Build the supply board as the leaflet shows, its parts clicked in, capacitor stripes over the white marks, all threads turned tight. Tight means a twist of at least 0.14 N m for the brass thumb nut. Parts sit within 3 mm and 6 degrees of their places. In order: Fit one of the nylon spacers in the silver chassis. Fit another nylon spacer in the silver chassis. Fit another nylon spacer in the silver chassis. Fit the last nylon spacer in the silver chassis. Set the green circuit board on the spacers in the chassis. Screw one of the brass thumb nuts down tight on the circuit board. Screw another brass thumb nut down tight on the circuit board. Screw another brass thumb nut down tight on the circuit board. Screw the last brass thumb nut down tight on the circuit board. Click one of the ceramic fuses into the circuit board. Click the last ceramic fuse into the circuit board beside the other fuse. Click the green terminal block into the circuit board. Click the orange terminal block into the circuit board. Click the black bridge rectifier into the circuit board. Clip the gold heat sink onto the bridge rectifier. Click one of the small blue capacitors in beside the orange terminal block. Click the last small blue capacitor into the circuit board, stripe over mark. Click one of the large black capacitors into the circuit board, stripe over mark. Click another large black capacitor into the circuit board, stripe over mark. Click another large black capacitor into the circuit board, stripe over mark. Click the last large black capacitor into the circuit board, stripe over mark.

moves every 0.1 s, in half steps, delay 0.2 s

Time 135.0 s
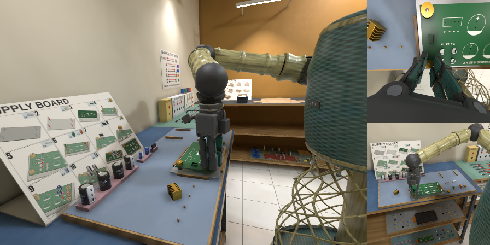C514 R515558366499600500559500581017e524472483

R501498498500498500510
R501496498500498500508
hold
hold
hold
hold
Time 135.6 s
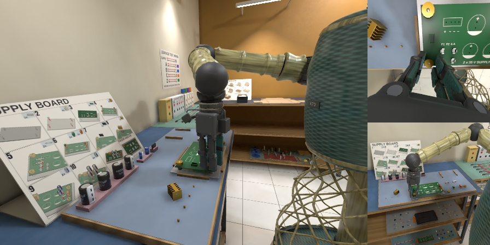C514 R515557366499600500559500581025e524472483

hold
R502484505500496500500e503494508
R505468513500492500500e506490520
R511462543500480500500e513488548
R519468573500466500508e521486576
R524474598500452500500e530490596
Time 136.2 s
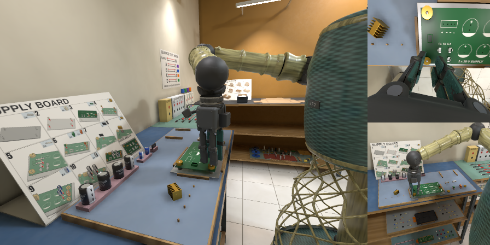C514 R517552370499600500552500586025e526470488

R527480610501444498500e537498608
R529486616501438498500e545504616
R529492616501436498500e551506613
R529496616503434499500e556514615
R528498617503432499500e563520614
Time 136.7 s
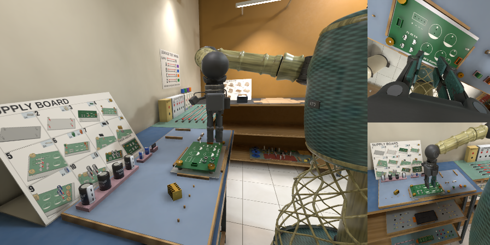C514 R523547397499600499507501600033e534469512

R528502617503432499500e571518611
R530504618503432499500e579518608
R531506617501432498500e587522606
R529510616501434498500e595524603
R528516617503436499500e600528596
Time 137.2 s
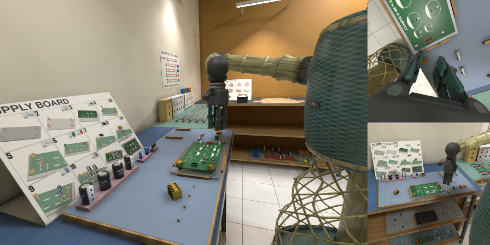C514 R532547432499600499440500580033e558475550

R528520613503440499500e604530589
R526524599503448499500e596532574
R521526583503458499500
R515530558503470499500
R508530535502480501500
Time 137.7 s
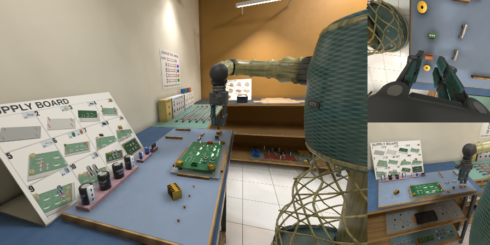C514 R539552459499600499409500542033e581482569

R502520514
R501510503
R501504498501500498500
hold
hold
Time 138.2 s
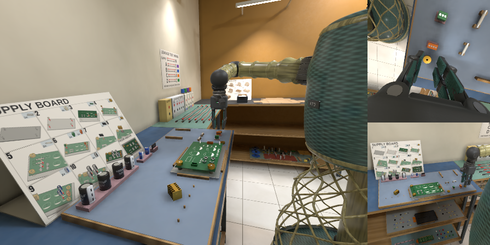C514 R540558466499600500405499531033e590486575

hold
hold
R501510498
R504520497
R504524497
R501522498
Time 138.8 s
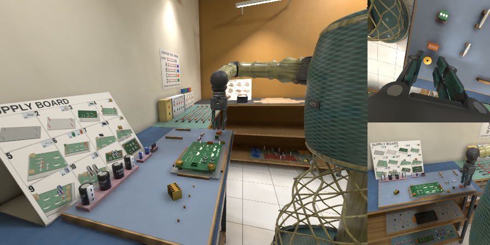C514 R540560465500600500405500531033e589486575

R501514498
R501506498e501510503
hold
hold
hold
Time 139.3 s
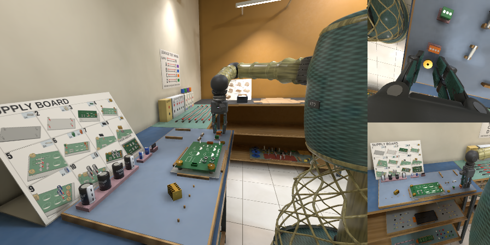C514 R541563465500600500405500531033e589488574

R500500500500500500479
hold
hold
hold
hold
R501498498500500500494
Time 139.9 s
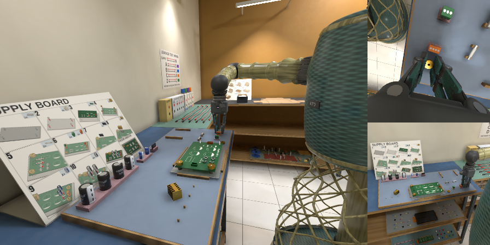C514 R541563465500600500405500531018e589489575

hold
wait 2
R501484498500496500500
R500466496500486500500
R497454483500458500500
R493452468501430498500e466478477
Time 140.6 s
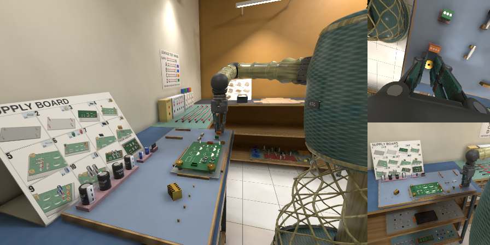C514 R541560465500600499403500526018e589487574

R489458453502414501500e451480468
R487468443500408500500e443480462
R488474441500404500500e441482457
R489480439500404500500e443486457
R489486439498402499500e444494456
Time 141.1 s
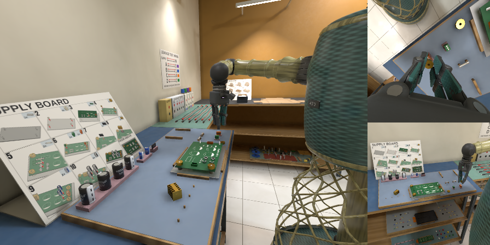C514 R538550454500600500410500457018e579482568

R488490441498404499500e447494457
R488492441497404501500e449496454
R488496441499402502500e449502454
R488500441500404500500e450500452
R489500439500404500500e450500447
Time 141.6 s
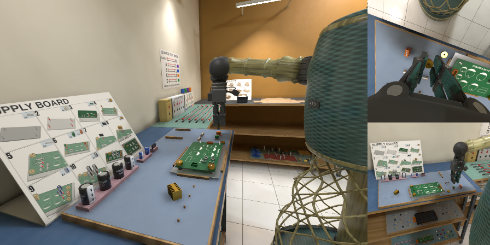C514 R535547438500600500481500402017e564479556

R488504437500404500500e450506447
R487508439498406499500e452512446
R490514442498416499500e459510452
R491516449499428502500e464510454
R495520464499446502500e474516466
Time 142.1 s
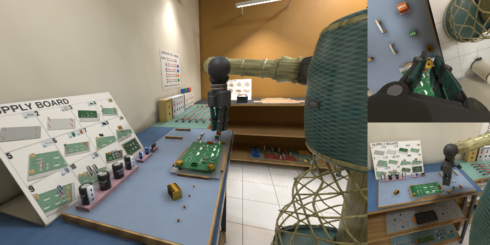C514 R531549419500600500571500430017e547481538

R497522479500462500500e484518483
R498516490498480499500e494512495
R499508497
hold
hold
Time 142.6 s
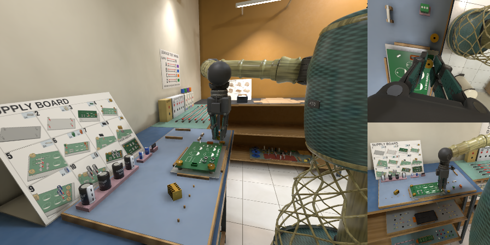C514 R530553414500600500589500455017e543484533

R500500500
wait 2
R501502498
R503506499
R503508499
R500510500501500503500
R500510500
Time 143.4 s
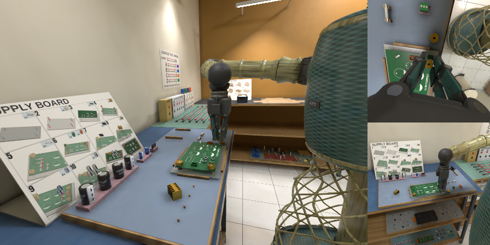C514 R531554414500600500589500455017e543484533

R501510498500500500500
R501510498
R500510500
R500508500
R500500500
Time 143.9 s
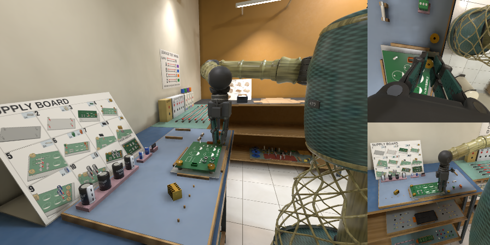C514 R531557414500600500589500455018e543485533

hold
hold
hold
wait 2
R500500500500534500500
R498500499500568500500e499500497
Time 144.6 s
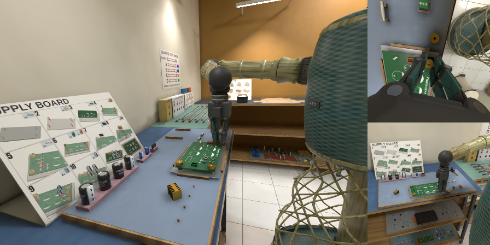C514 R531557414500600500589500455018e543485533

R498502499500588500500
R498502499500596500500e500498500
R498502499500600500500e500502500
R498502499499600502500e501502503
R498502499499602502500
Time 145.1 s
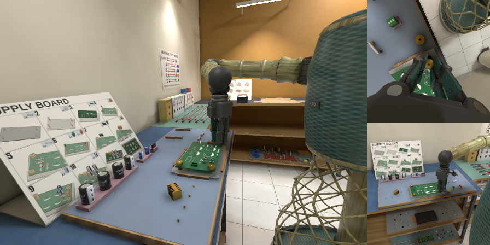C514 R531557414500600500528500404018e543484533

R498502499500602500500e500496500
R498502499500600500500e500500500
R498502499500602500500e500498500
R500502500500602500500e501498503
R500502500500602500500e501496498
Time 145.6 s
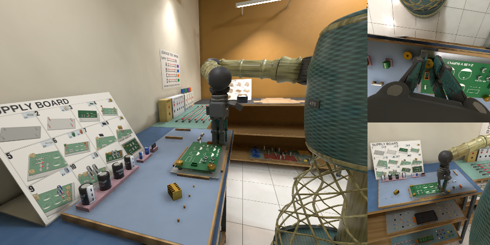C514 R531557414500600500437500422017e543483532

R500500500500602500500e500494496
R500500500502600501500e499498502
R500502500500600500500
R500502500500600500500e500498500
R500502500502600501500
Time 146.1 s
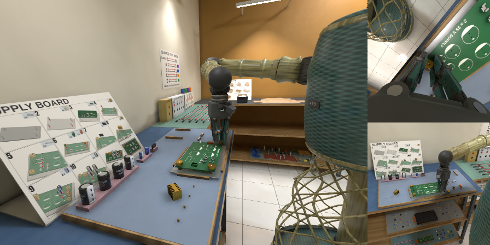C514 R531557414500600499400500508017e543482532

R500502500500600500500e500494496
R500502500500600500500e501500503
R500500500500602500500e500500500
R501500498500602500500e499496497
R501502498500602500500e499494497
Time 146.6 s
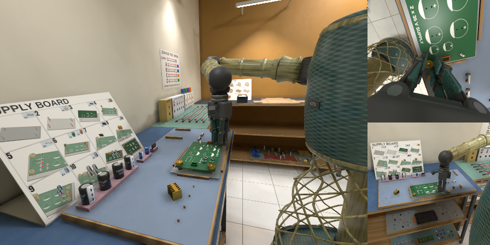C514 R531557414500600500450500586017e543481532

R501502498500600500500e499496497
R501502498500600500500e499496497
R501502498500600500500e499496497
R501502498500600500500e499496497
R501502498500600500500e500496500
